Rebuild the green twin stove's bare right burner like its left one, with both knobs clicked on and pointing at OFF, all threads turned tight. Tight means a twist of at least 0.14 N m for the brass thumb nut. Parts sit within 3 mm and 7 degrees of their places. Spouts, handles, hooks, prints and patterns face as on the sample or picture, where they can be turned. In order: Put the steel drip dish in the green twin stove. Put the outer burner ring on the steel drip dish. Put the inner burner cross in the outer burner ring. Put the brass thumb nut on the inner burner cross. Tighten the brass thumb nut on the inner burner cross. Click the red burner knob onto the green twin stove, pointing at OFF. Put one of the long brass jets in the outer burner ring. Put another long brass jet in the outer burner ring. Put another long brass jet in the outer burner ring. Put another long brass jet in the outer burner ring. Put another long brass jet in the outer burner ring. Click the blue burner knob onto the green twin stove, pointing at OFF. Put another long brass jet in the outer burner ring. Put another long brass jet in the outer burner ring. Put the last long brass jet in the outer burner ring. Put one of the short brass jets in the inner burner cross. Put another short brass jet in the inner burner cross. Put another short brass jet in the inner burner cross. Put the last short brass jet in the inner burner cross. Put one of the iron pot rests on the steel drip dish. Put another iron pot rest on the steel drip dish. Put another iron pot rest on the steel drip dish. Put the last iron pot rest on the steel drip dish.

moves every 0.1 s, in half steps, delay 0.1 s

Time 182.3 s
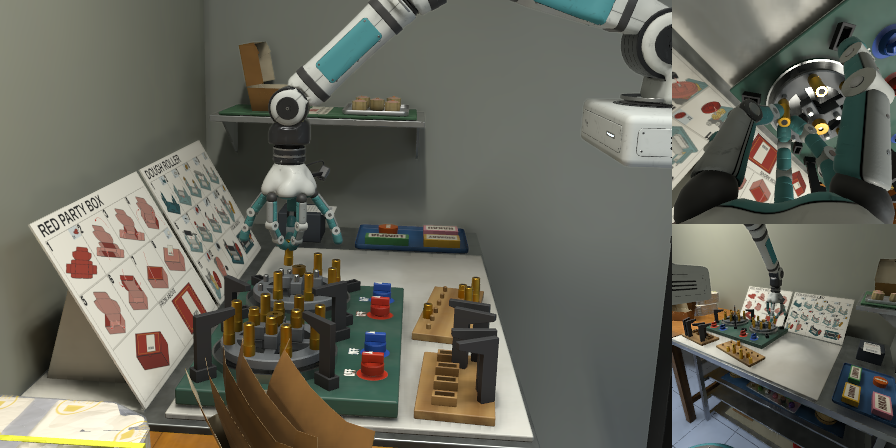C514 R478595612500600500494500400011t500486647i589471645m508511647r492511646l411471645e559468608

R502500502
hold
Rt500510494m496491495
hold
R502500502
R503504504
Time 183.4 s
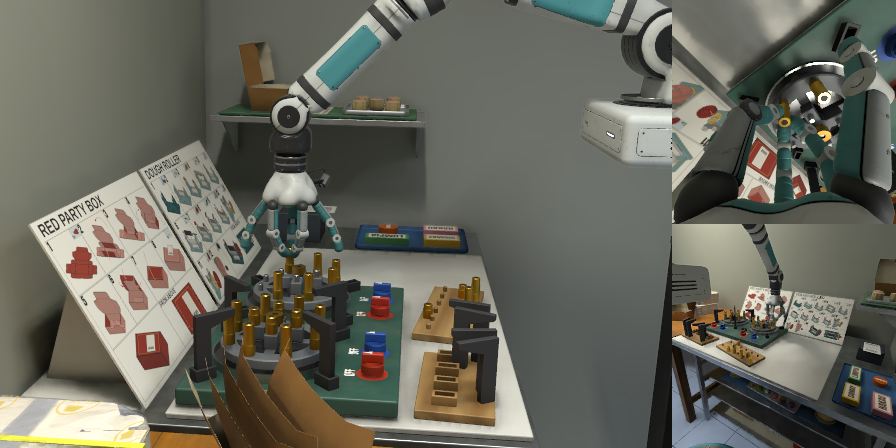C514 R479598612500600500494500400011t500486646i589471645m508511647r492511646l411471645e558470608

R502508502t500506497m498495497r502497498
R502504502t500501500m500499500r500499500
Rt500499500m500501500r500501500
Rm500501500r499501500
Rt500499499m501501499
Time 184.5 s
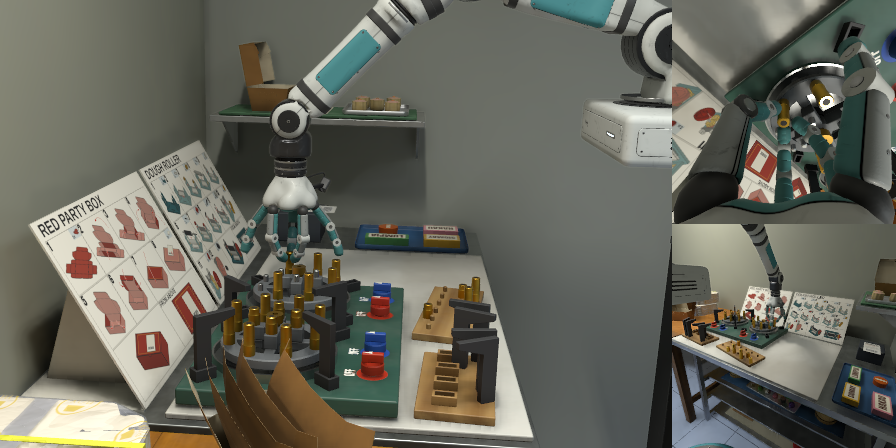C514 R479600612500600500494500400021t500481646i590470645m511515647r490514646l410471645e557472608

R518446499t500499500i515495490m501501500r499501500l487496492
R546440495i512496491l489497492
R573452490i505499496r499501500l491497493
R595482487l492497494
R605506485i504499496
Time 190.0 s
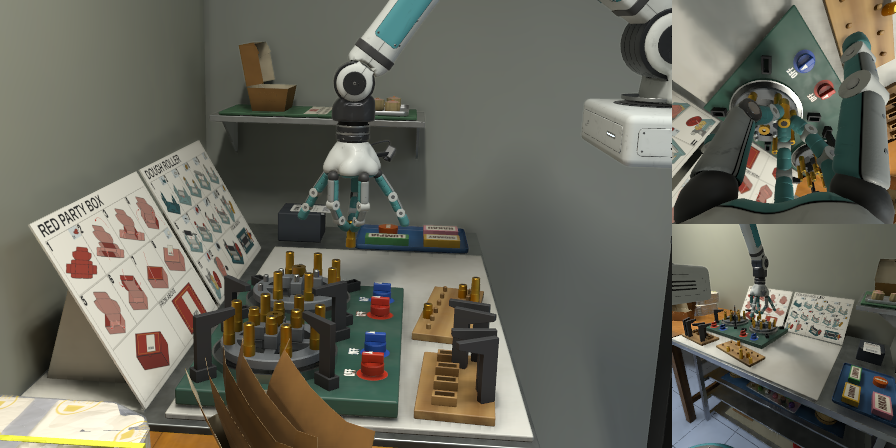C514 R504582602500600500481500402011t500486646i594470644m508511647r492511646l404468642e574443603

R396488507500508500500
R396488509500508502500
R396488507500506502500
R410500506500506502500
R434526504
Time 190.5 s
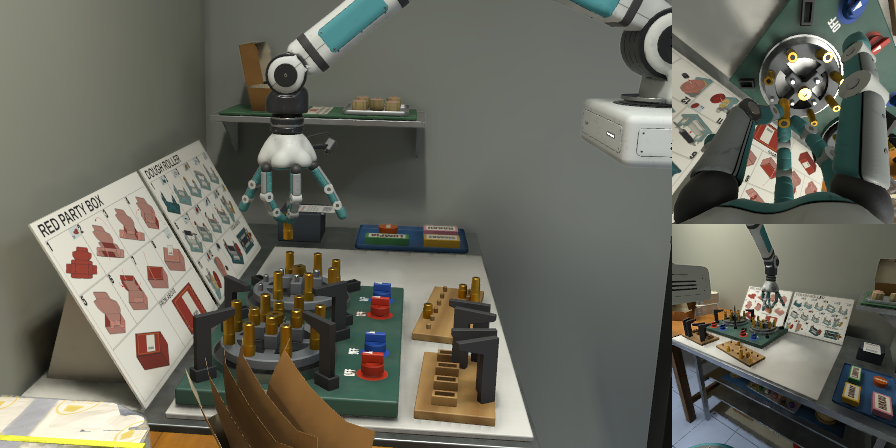C514 R476580603501600500475501403011t500486646i594470644m508511647r492511646l404468642e562459604

R462548504
R484558503498502502500
R498552502
R502536502
R502520502
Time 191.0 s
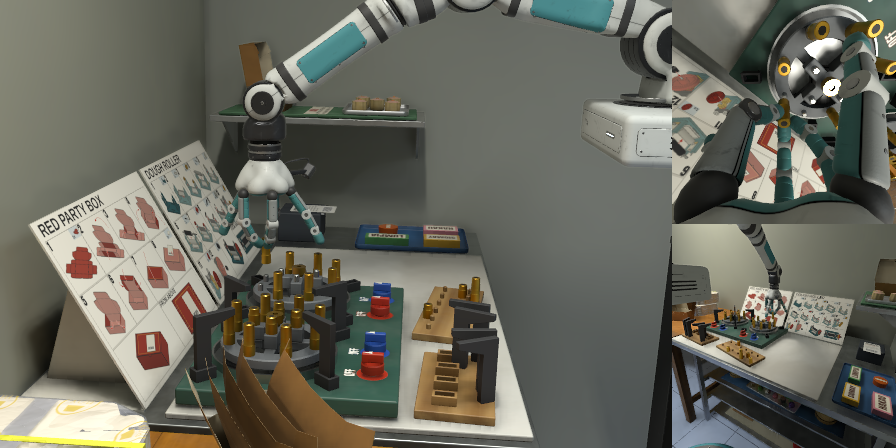C514 R468593604501600500473500404011t500486646i594470644m508511647r492511646l404468642e556476604

R502512502
R502508502
hold
hold
hold
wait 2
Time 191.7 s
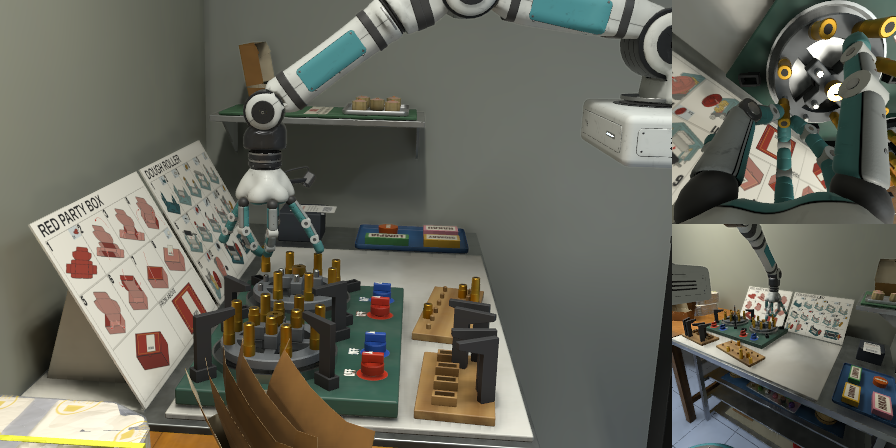C514 R468596604500600500473500404011t500486646i594470644m508511647r492511646l404468642e555479604

R504502499
R504506499
R504510499
R502508500
R502508500t500508496i501500499m494493495r505492495
R502508500
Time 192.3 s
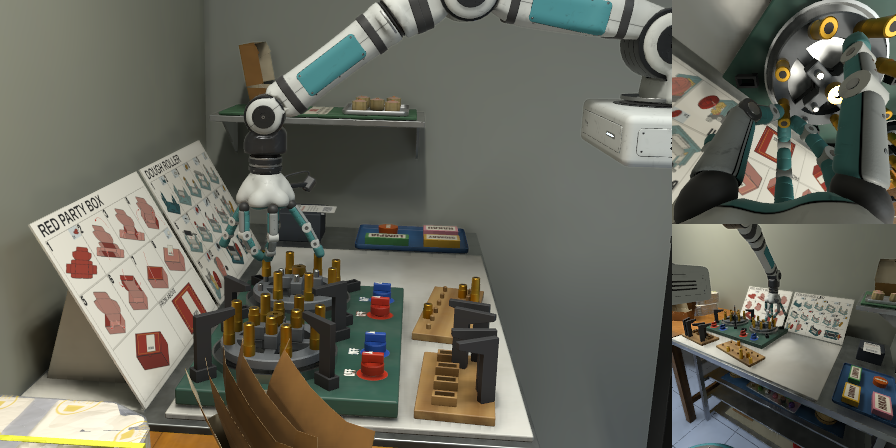C514 R468598603500600500473500404011t500486646i594470644m508511647r492511646l404468642e555480604

R502510502
R502508502t500505497i499500500m497496497r503496497
R504504501t500501500i499500501m500499500r501499500
R502500502t500499500m500501500r500501500
R502498502m501501500r500501500
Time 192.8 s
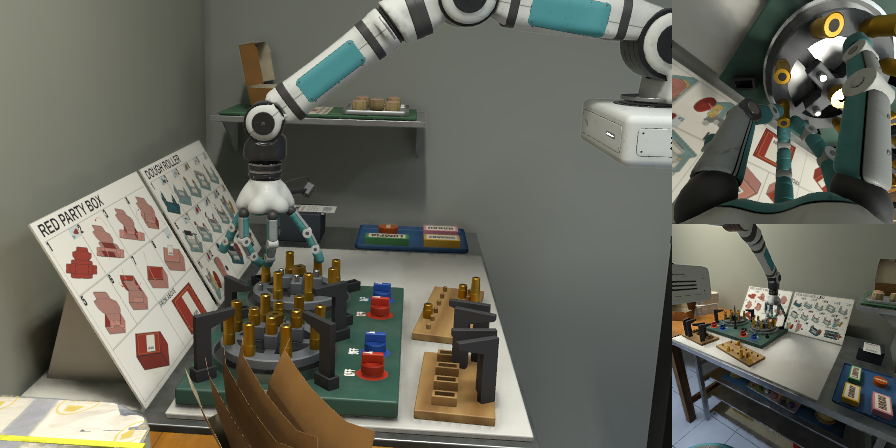C514 R468600603500600500473500404012t500485646i593470643m508511646r492511646l404468642e554482604

R502498502t500499499r499501499
Rm501501500r499501500
Rt500497500m502502500r498503500
Rt500498500
Ri503499498m501502500l498499499
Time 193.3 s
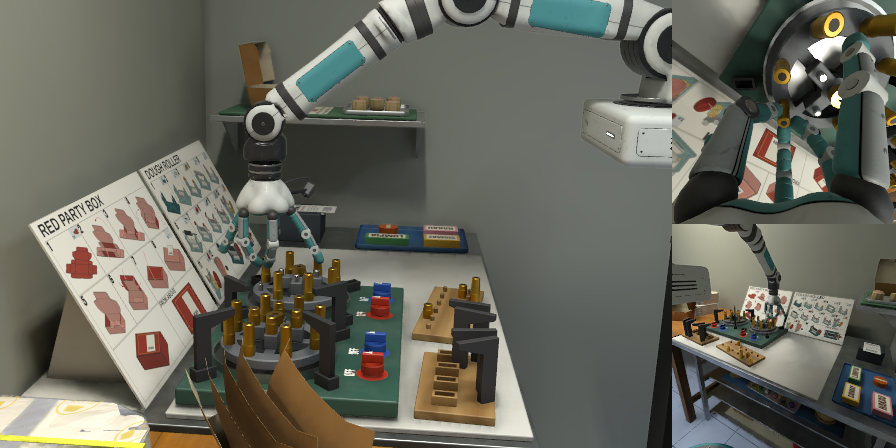C514 R468600603500600500473500404016t500483646i593470644m510513647r491513646l404468642e554482604

R504488501i509497494m501502500l491497494
R504464501i513496491r499501500l489496491
R515444504t500499500i514496490m501502500r499502500l491497493
R546438507i510497492
R577450510i507497494r499501500l495499496
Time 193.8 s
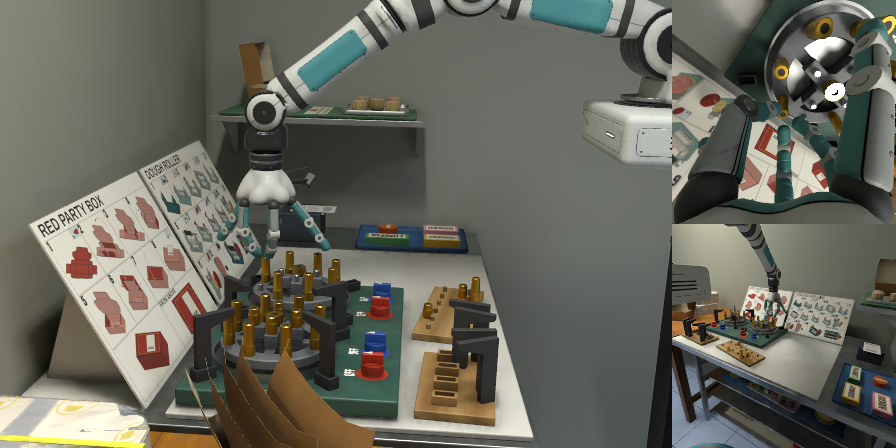C514 R469594603500600500473500404021t500482646i605466636m511515646r489515646l396466637e556476604

R599476512i504498496l496499497
R611502513l496499496
R615512512l496499496
R616512514l496499496
R616512514i503499497
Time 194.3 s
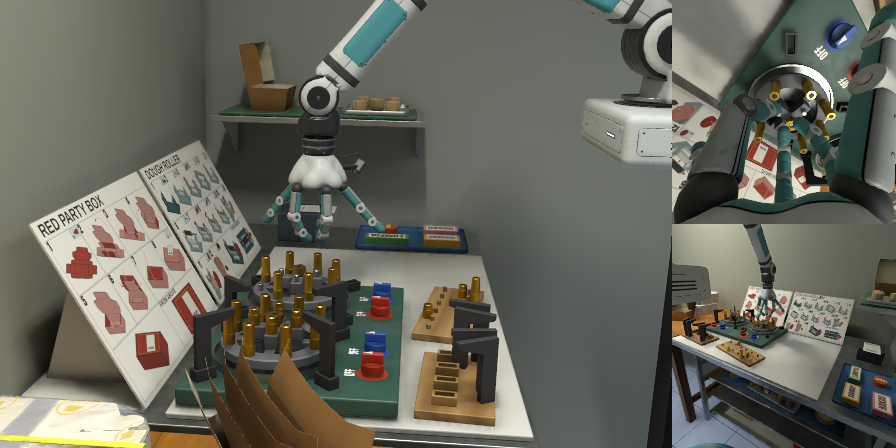C514 R494589606500600500473500404023t500481646i611464631m512516646r488516646l390464632e566453605

R616512514
R616512514
R616512514
R616512514
R614512514
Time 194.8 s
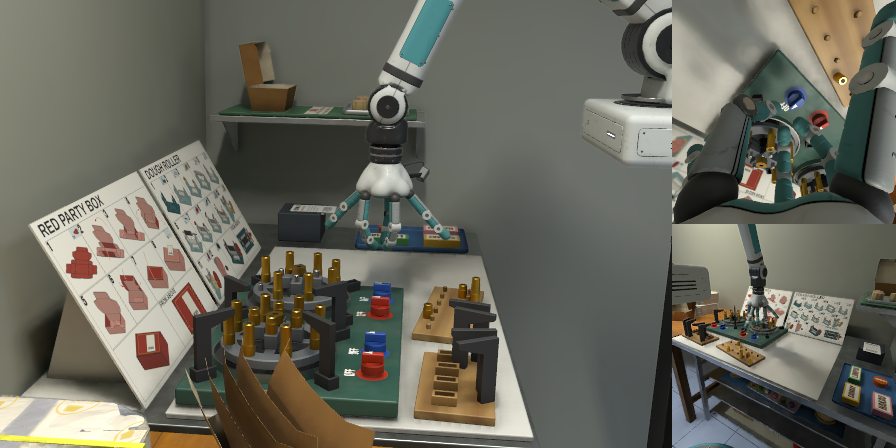C514 R525593609500600500473500404023t500481646i612463630m512516647r488516646l387463629e575441607

R614512514
R613512512
R615512512
R605518512
R580528509
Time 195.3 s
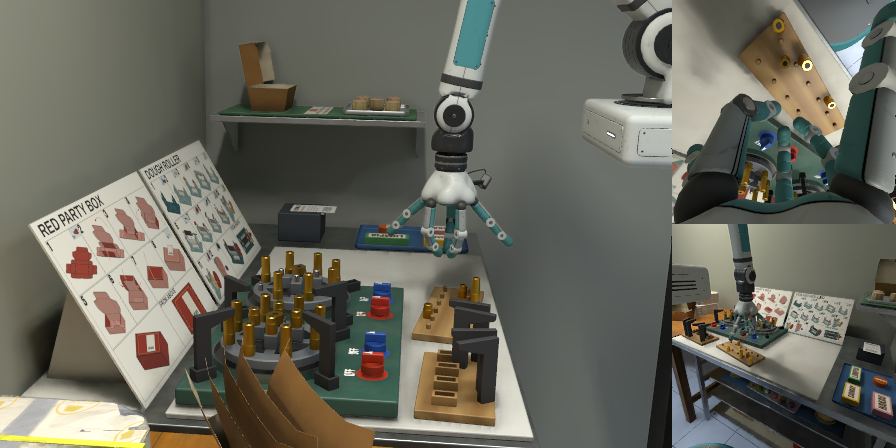C514 R555597612500600500473500404023t500481646i612463630m512516647r488516646l387463629e581435610

R554534508
R527532504
R508526501
R500518502
R502510502
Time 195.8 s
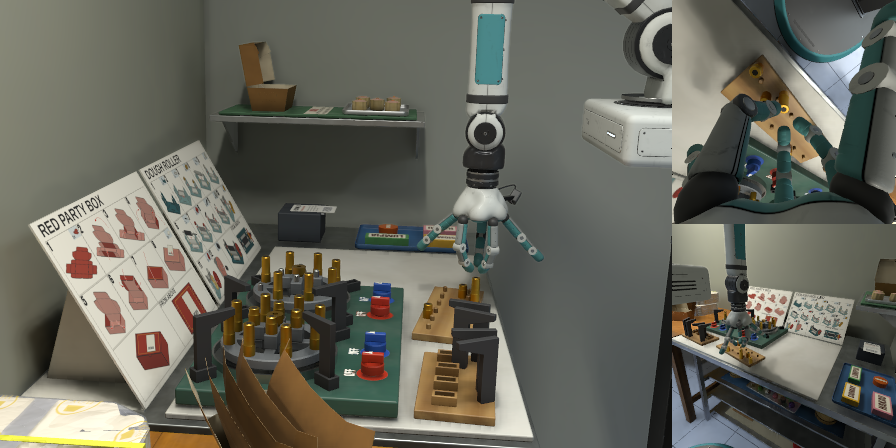C514 R568605614500600500473500404023t500481646i612463630m512516647r488516646l387463629e576440613

R502504502
hold
hold
R502508502
R502518502500500502500
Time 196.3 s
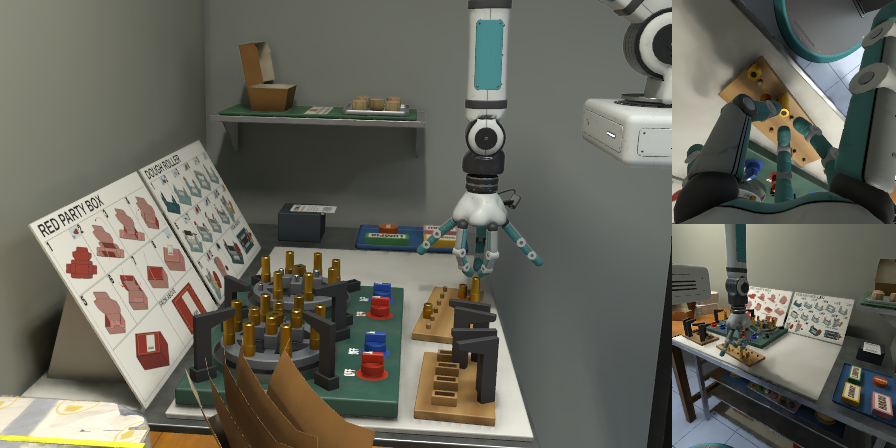C514 R568606614500600500473500404023t500481646i612463630m512516647r488516646l387463629e575442613

R502522502
R502518502t500501500i501500499m499499500r501499500
R500512502t500504500m497496500r503496500
R500508500
Rt500504501m497496500r503496500
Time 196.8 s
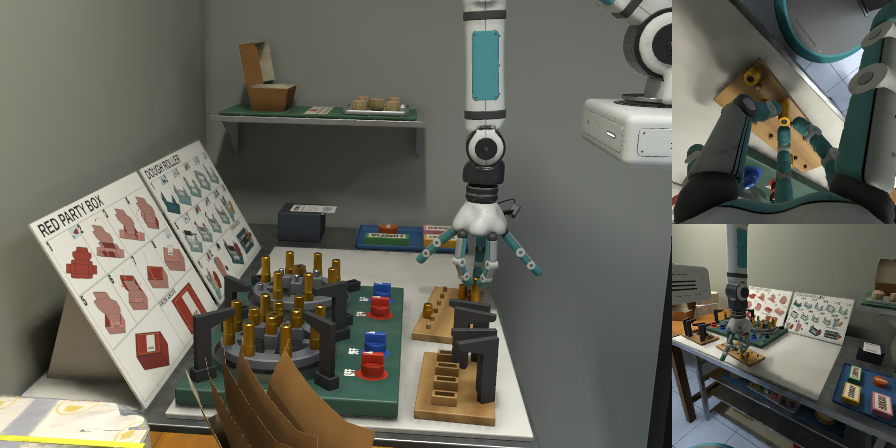C514 R568611614500600500473500404021t500482646i611464631m511515647r489515647l387463629e571447614

Rt500504501m497496500r503496500
R502498502t500504500m497496500r503496500
Rt500502499m499498499r501499499
Rt500505497i501500499m498496497r503497497l502500502
Rt500509494i498501501m496494495r504494495l505501504
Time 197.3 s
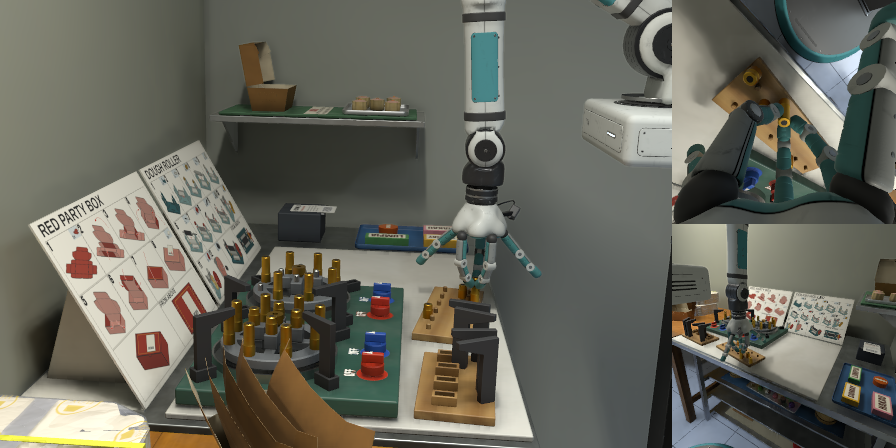C514 R567612614499600500473500404013t500485648i611464631m508512648r492511648l387463629e571447614

R502494502t500511494i495502504m494492495r505493495l506502505
R502474502i494502505l506502505
R502448502i495501503l506502505
R498418500t500509495i498501502m495492495l506502505
R489402498i499500501l506502504
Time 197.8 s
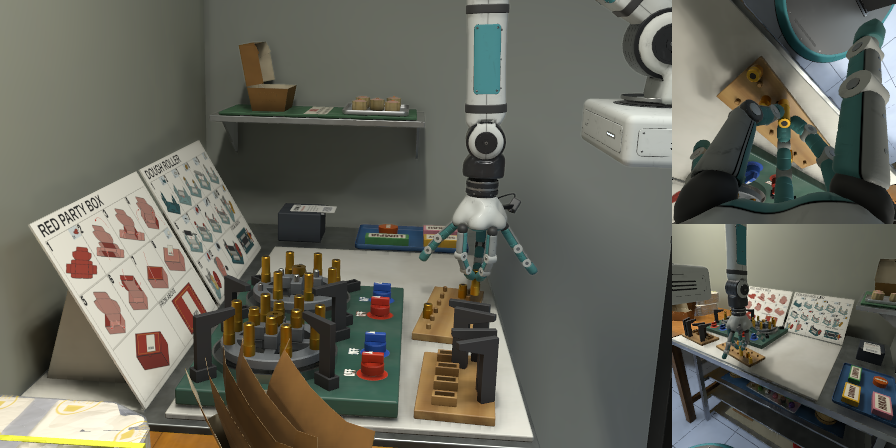C514 R567606614499600500473500404011t500487647i601467639m508512647r492511646l394465635e575442613

R458414491l506502504
R422438482500502498500l506502504
R399462478l506502504
R391480475500502500500l507502504
R391488475l506502503
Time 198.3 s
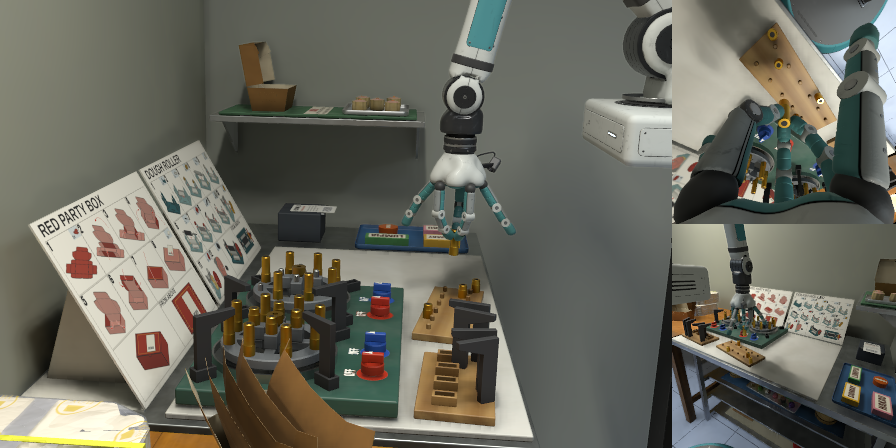C514 R553587610500600500472500404011t500487647i599468640m508511647r492511646l403468641e588429608

R391486475498502500500
R391486477498504500500l504502502
R391486477
R391486475500502502500
R391486475
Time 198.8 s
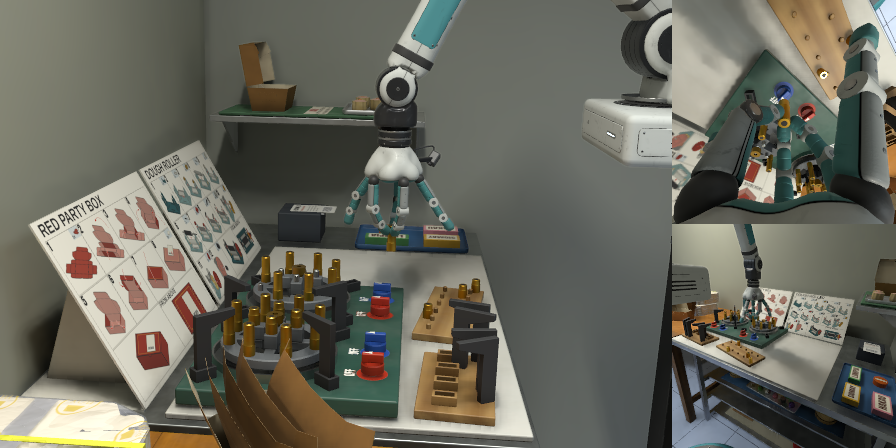C514 R523584603501600500470500405011t500487647i599468640m508511647r492511646l410471645e579437604

R393486477500502502500
R393486477
R391484477498502502500
R391484477
R391486475500502500500
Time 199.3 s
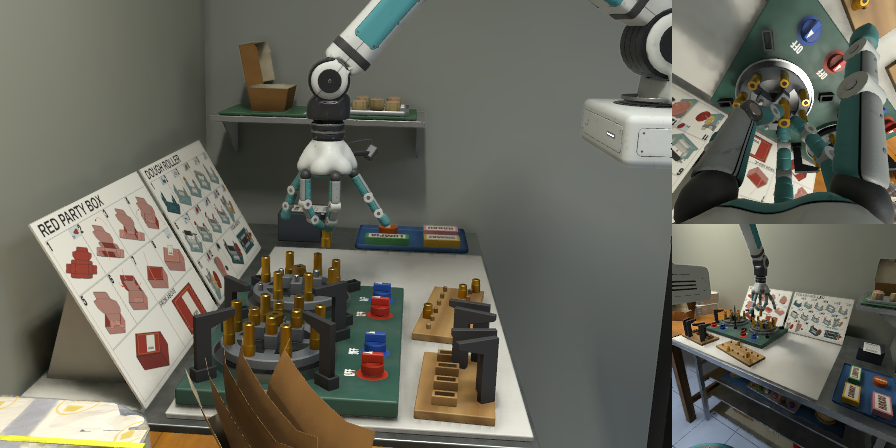C514 R493581596500600500468500405011t500487647i599468640m508511647r492511646l411471645e569449601

R395490476500502500500
R414510481500502502500
R439534487499502504500
R469554495
R490560500
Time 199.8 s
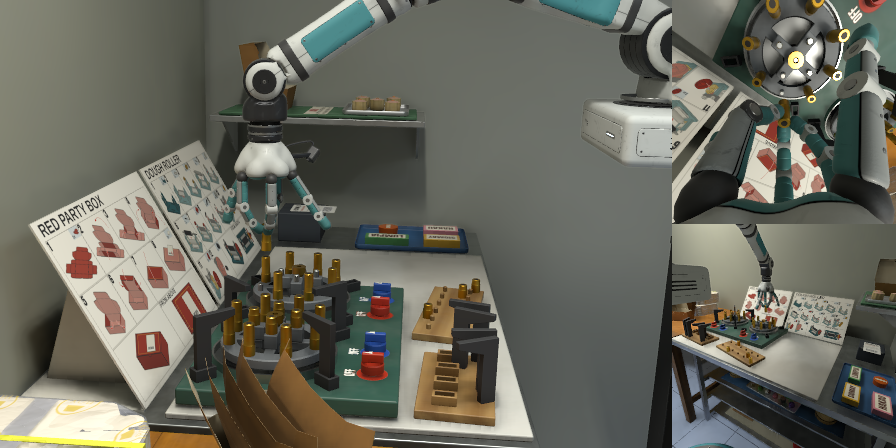C514 R468583590501600500467501406011t500487647i599468640m508511647r492511646l411471645e558471598

R500548502
R502530502
R502518502
R502512502
hold
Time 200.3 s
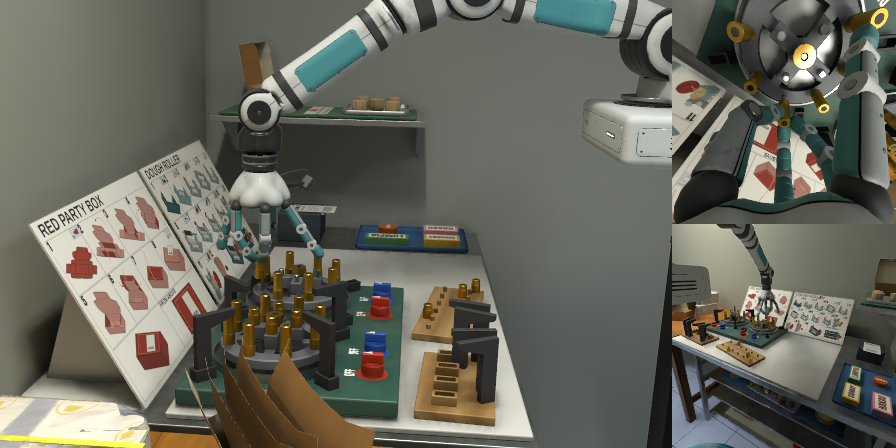C514 R467595590500600500467500406011t500487647i599468640m508511647r492511646l411471645e555480598

hold
hold
R502500502
R502504502
R504508501
R505510503
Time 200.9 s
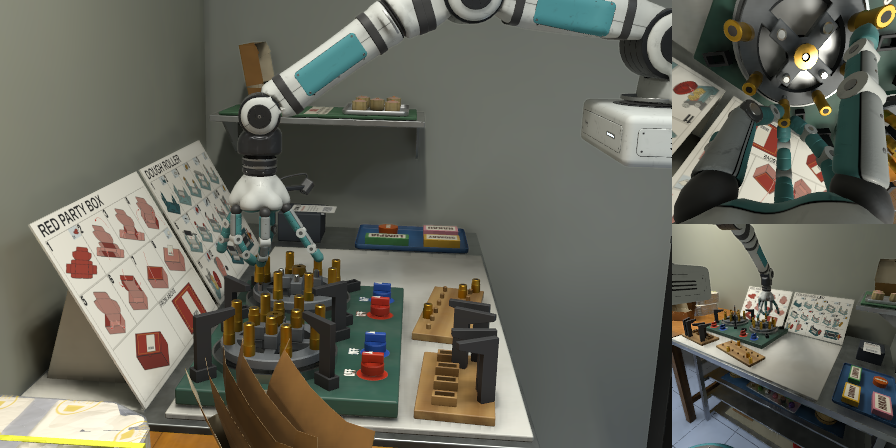C514 R467596590500600500467500406011t500487647i599468640m508511647r492511646l411471645e555481598

R505510503
R502508502
R502508502
R502508502t500508496i500500499m496493496r504496497
R502506502t500503499m498497499r502498499
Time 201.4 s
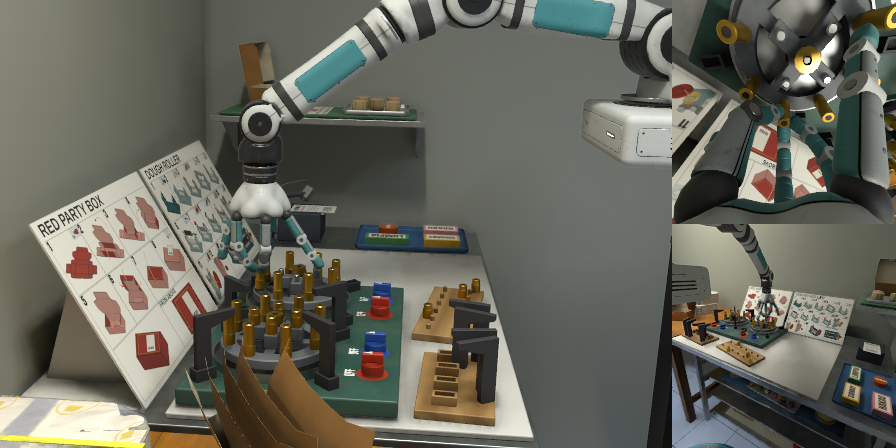C514 R467599590500600500467500406011t500487647i599468640m508511647r492511646l411471645e554483598

Rt500499500m500501500r499500500
Rr499500500
R504498501i504499498m501501500r499501500
Rt500499500
Rt500497500m502502500r499503500
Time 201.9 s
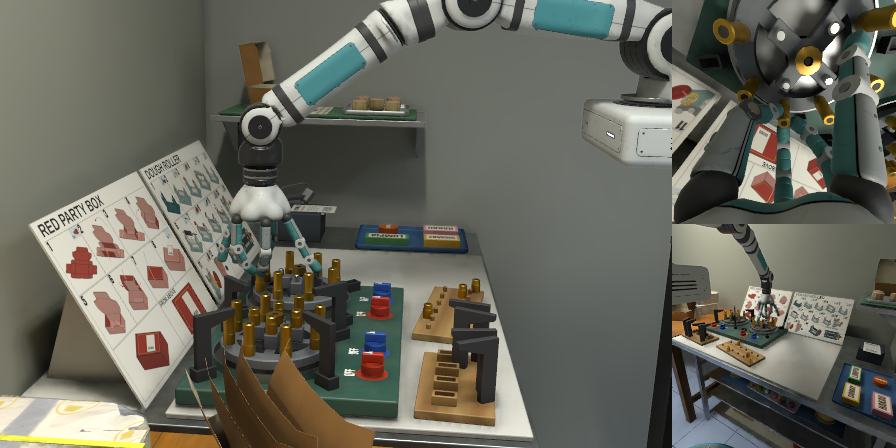C514 R467600590500600500467500406014t500485647i595469643m508513647r491512647l411471645e554484598

Rt500496499m502503499r498503499
Ri503499498r499502500l496499498
R502494502t500499500i508497494m501501500l487496493
R502478502i510497492l484495490
R507456503500502500500t500499500i509497493m501501500r499501500l485495490
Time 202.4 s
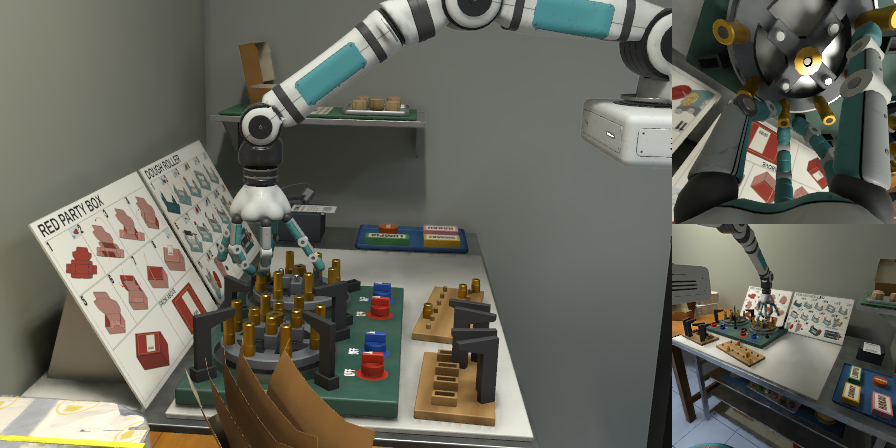C514 R467600590500600500467500406021t500481646i602467639m510515646r489515646l407470643e554484597

R531444503500512500500t500499500i507498494l488496491
R561444502500526500500i504499497l492497493
R587464500500536500500i504499497l495498495
R602488502500542498500r500501500
R608502501500544498500i502499498l496499496
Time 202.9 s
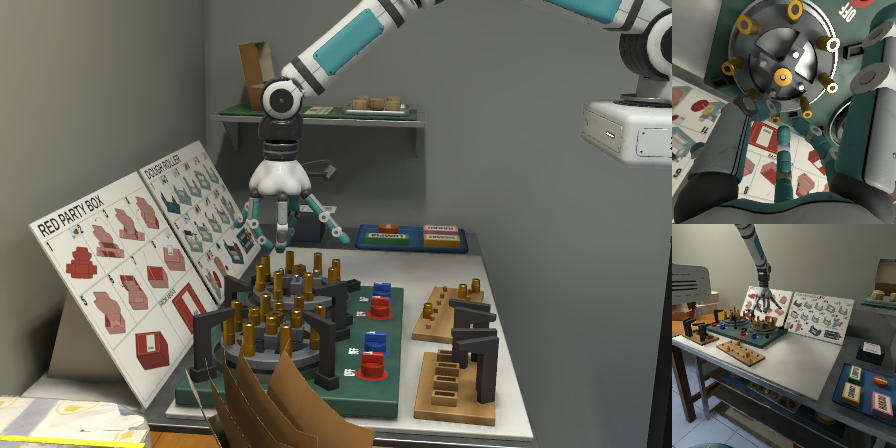C514 R478589590499600500451500413023t500480646i611464631m511516646r488516646l390465632e560465598

R608504501500546498500l496499496
R610504503500546498500
R610502503500544498500
R608502503500544500500
R608504503500546500500
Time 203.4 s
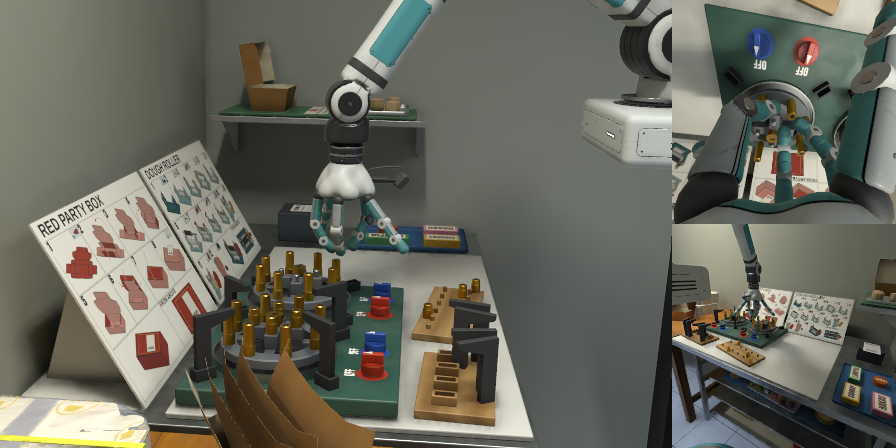C514 R507590590500600500420500440024t500480646i613463630m511516646r488516646l391465633e570447597

R608504503500546498500
R606504501500544498500
R598514503500540498500
R583526503500534500500
R557542501500524500500
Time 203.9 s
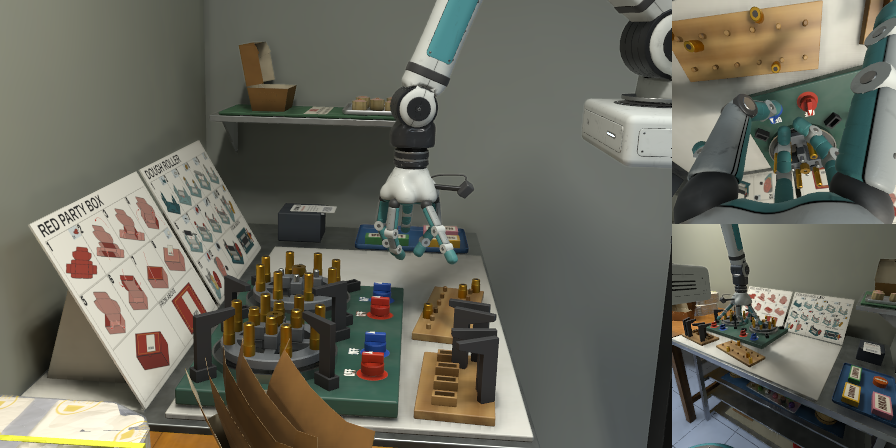C514 R534592591500600500403500477024t500480646i613463629m511516646r488516646l391465633e579438596

R531556501500512498500
R512562502500504498500
R505560503
R502544502
R502526502
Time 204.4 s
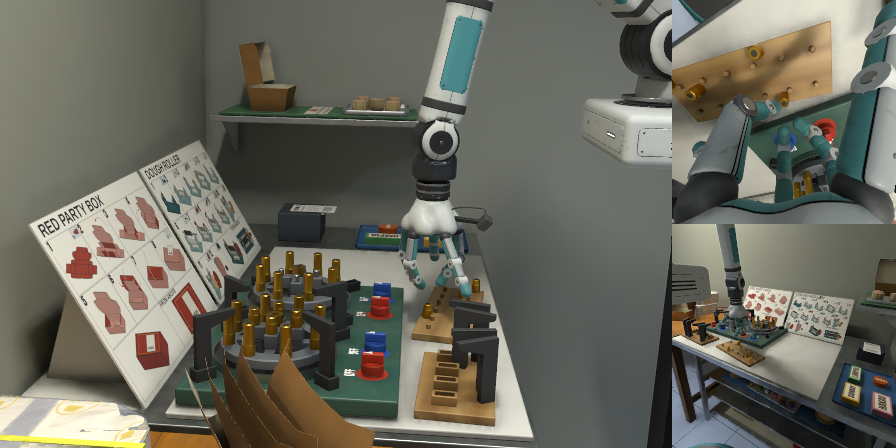C514 R542607591501600500401501489024t500480646i613463629m511516646r488516646l391465633e571446595

R500514502
R500510502
hold
R502500502
hold
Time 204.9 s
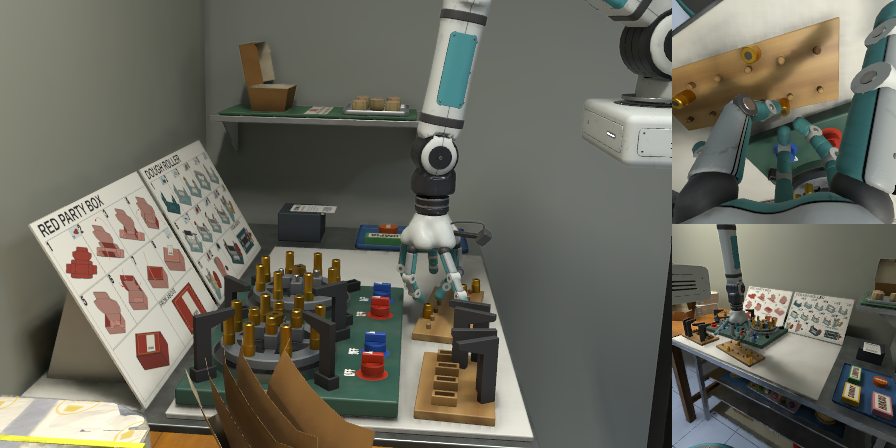C514 R542612591500600500401500489024t500480646i613463629m511516646r488516646l391465633e569450594

hold
R502510502
R503520504498500502500
R503522504
R502518502t500502500m500499500r501499500
R502514502t500505500m498496500r503496500
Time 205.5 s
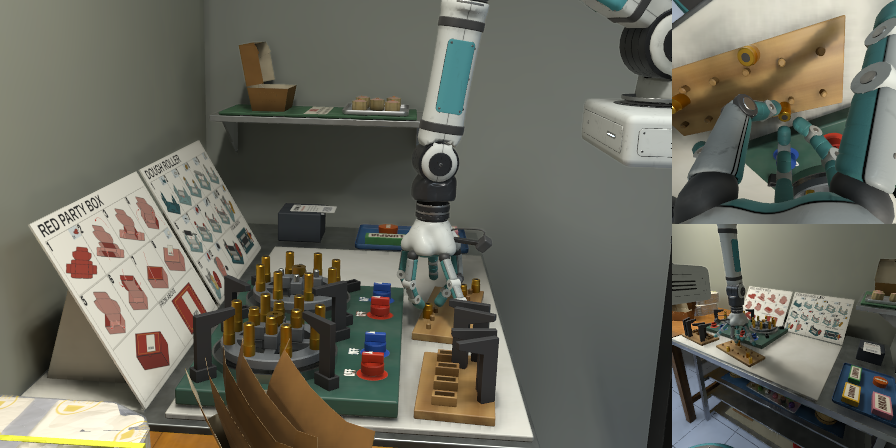C514 R542615591500600500401500489024t500480646i613463629m511516646r488516646l391465633e567453595

R500508502
Rt500505500m497496500r503496500
Rt500501500m497496500r503496500
Rm500501500r503496500
Rt500502499m499499499r501499499
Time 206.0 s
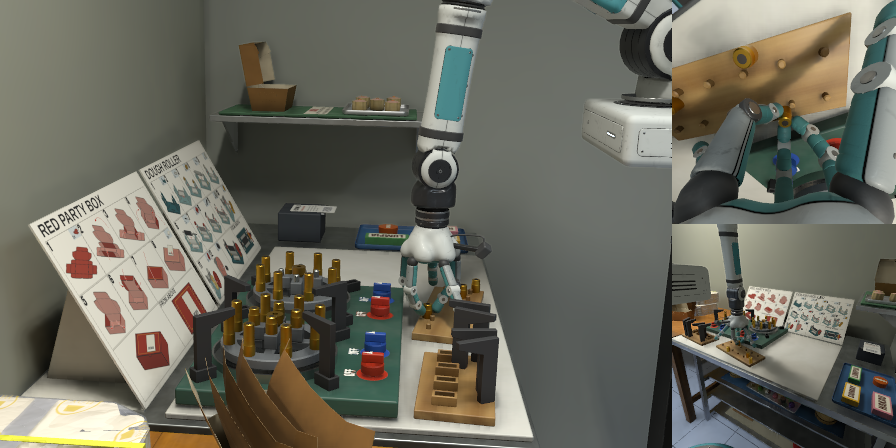C514 R542617591499600500401499489015t500485647i613463629m510513647r491512647l391465633e565455594

Rt500507497i499500501m497496497r502497497l497499497
Rt500510495i496501504m495493496r504495496l501500500
R502494500t500508496i492503507r503495497l504501503
R502474500l505501504
R502448502i494502505m496494497l504501503
R498420502i494502505r504495496
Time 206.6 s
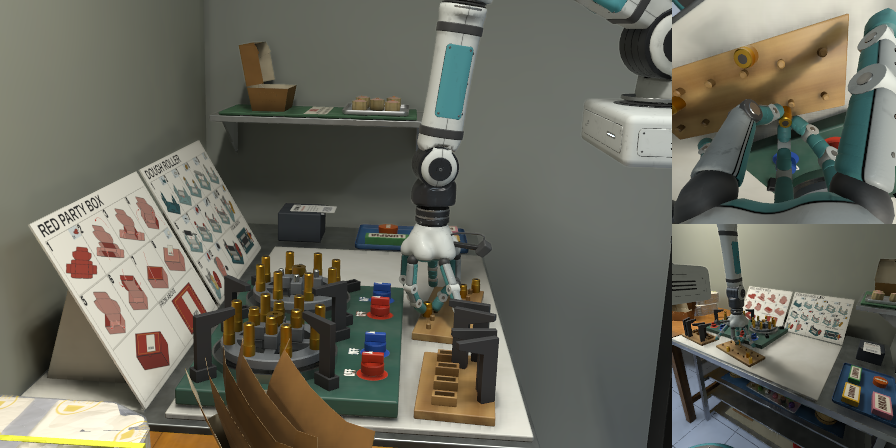C514 R542615591500600500401500489013t500486647i606466635m509513647r492512647l397467638e566454594

R493404505i494502505l501500501
R465410510500502500500t500508496m496493496r504494496
R434428517t500509495i498501501m495492495
R408452521500504498500t500510495r505493496
R397472525
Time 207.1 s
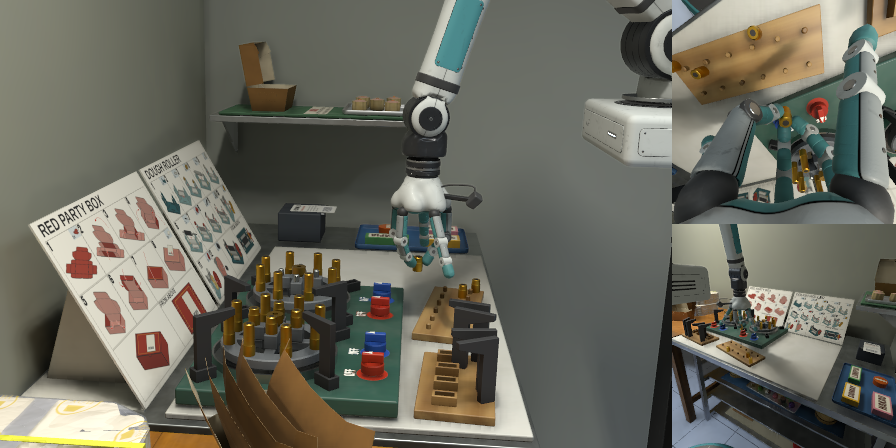C514 R535594593499600500401499490013t500486647i598468641m509512647r492511646l400467640e578439598

R393482525500504500500
R393482525
R395480525500504502500
R395480525
R396482523500504500500
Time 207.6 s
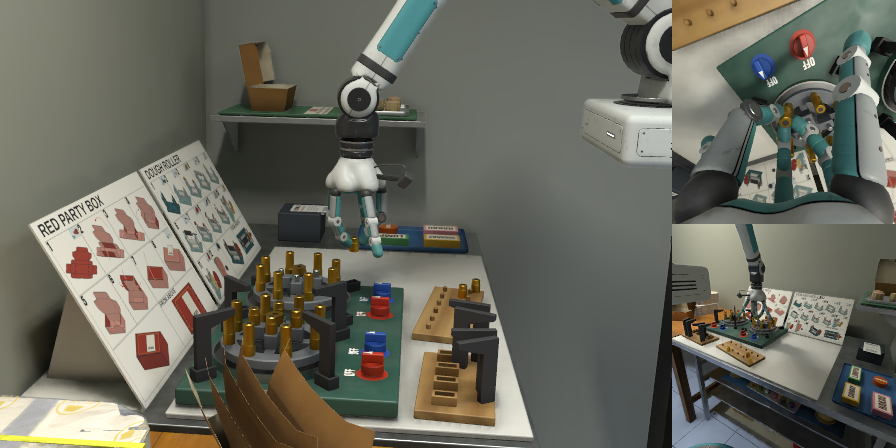C514 R506588599500600500400500493013t500486647i595469643m509512647r492511646l400467640e571447602

R404490521500504500500
R436516516
R467540509
R488542504
R498528502
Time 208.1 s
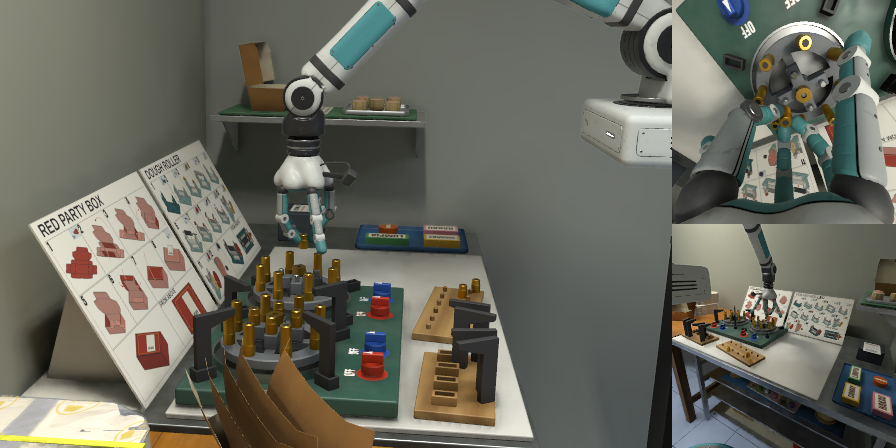C514 R485591603501600500400501495013t500486647i595469643m509512647r492511646l400467640e562461604

R502516502
R504510501
R502504502
hold
hold
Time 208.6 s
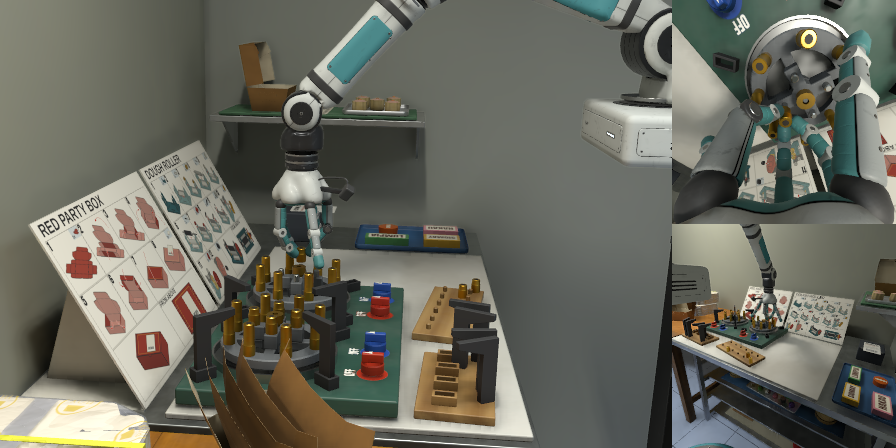C514 R485596603500600500400500495013t500486647i595469643m509512647r492511646l400467640e560464604

R502498502
hold
R502502502
R502508502
R502510500
R502510500
R502510502
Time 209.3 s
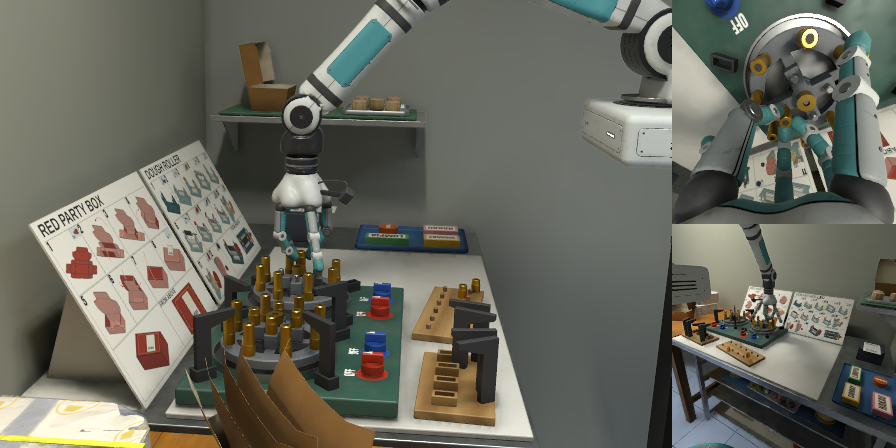C514 R484597603500600500400500495013t500486647i595469643m509512647r492511646l400467640e560465604

R504510501
R502508502
R502506502t500505497i502499499m497496498r503497498
R502504502t500499500i501500500m500500501r500499500
Rm501500500r500501500
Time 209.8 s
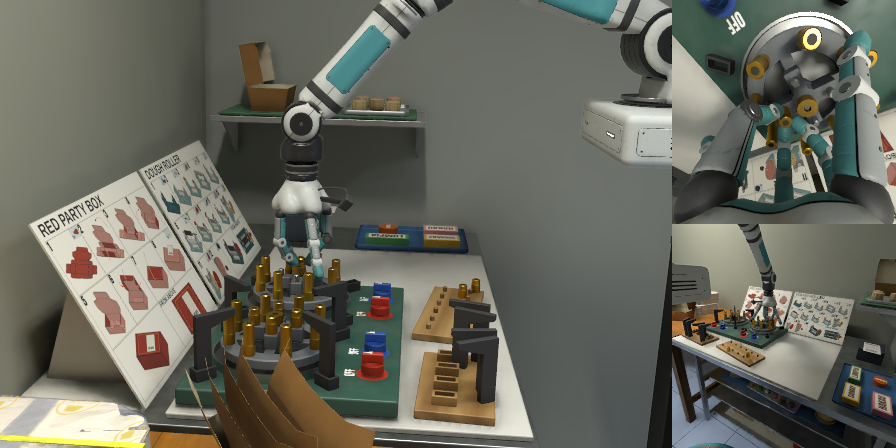C514 R484600603500600500400500495013t500486647i595469643m509512646r492511646l400467640e559467604

Rm501501500r500501500
R502498502t500500499r500501499
Rt500499500i502499499m501501500r499501500l499500499
Rt500496500i504498497m502503500r498503500l498499498
Rt500496500
Rt500498500i507498496m501501500r499502500l496499497
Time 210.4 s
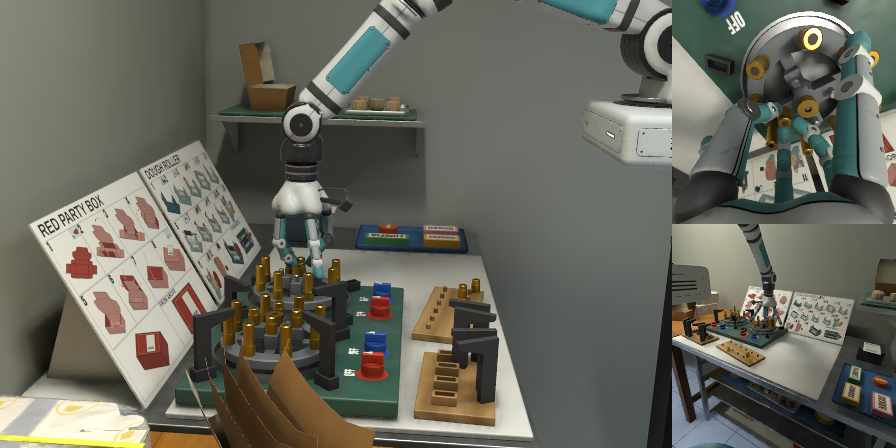C514 R484601603500600500400500495018t500483647i595469643m511515647r490514647l400467639e559467604

R502484502i511497492l493498494
R504462501i509497493l491498493
R520444499500498500500t500499500i508497493r499501500l492498494
R548438494500492500500i507497494l495498495
R577452488500484500500i507497494l498499498
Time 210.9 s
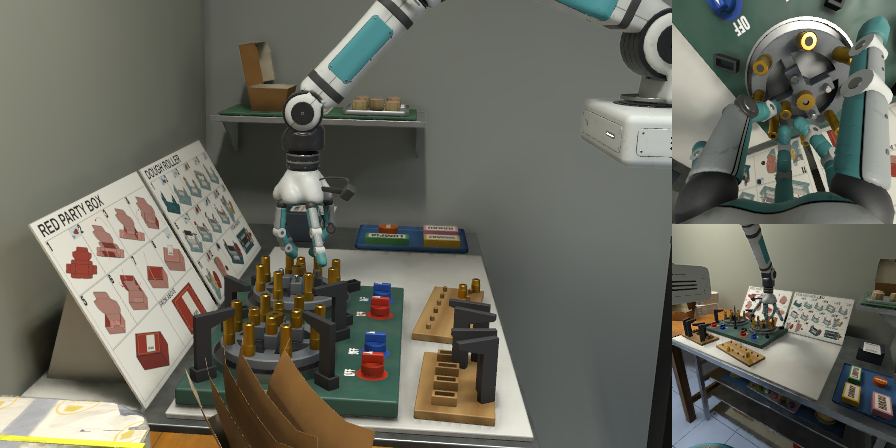C514 R486594603500600500400500495022t500481647i604466637m512516647r489515647l390464632e561462604

R599484484500480500500i507498494l499499498
R611510484500478500500i504499496l496499496
R611518484500476500500l497499497
R611516482500476498500l498499498
R613514482500478498500i503499497l498499498
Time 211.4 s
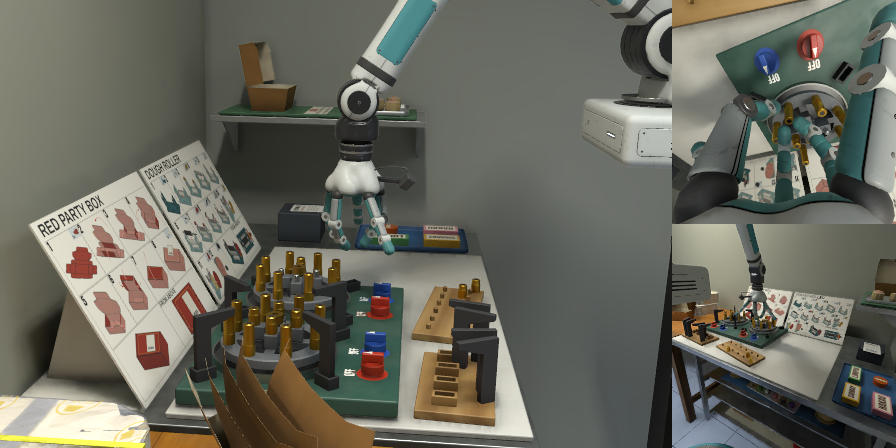C514 R511591599499600500403499477024t500480647i611464631m512516647r489516647l390464632e572445602

R613516484500478500500l496499496
R613516484500478500500l496499496
R611516484500478498500
R611516482500478498500
R605520483500478500500
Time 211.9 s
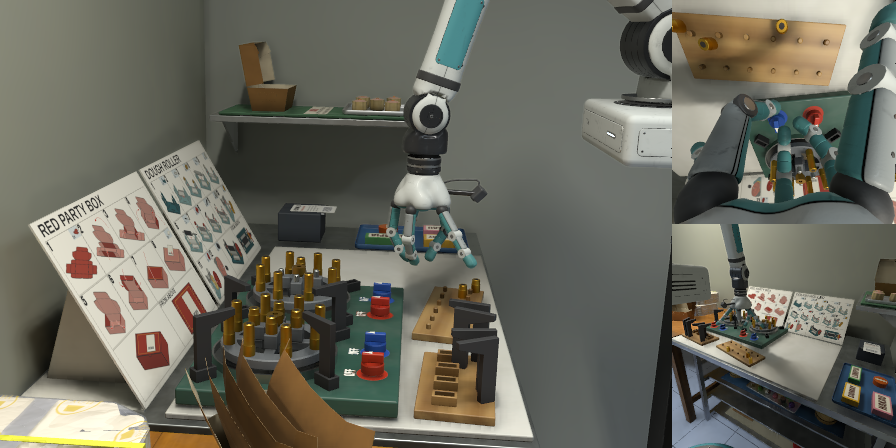C514 R541595594500600500410500457024t500480647i611464631m512516647r489516647l390464632e579438598

R597524487500480500500
R571536491500486500500
R538554496500492498500
R514556500
R504540501
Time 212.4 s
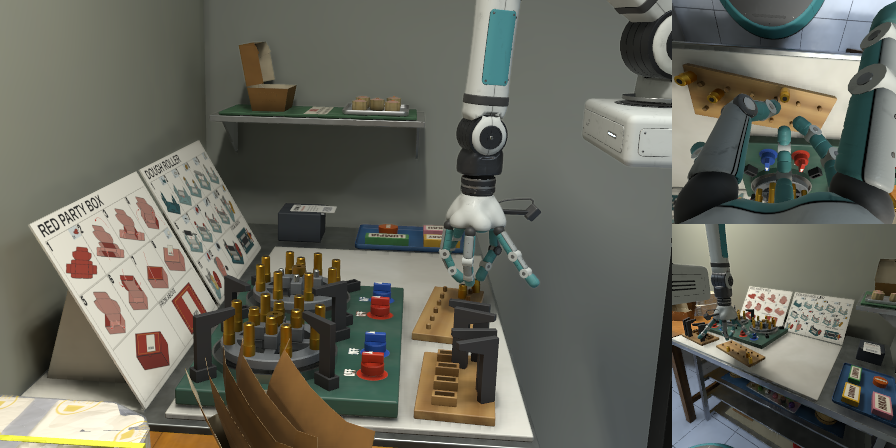C514 R562604590500600500417500444024t500480647i611464631m512516647r489516647l390464632e576441593

R502522502
R502514502
R502508502
hold
hold
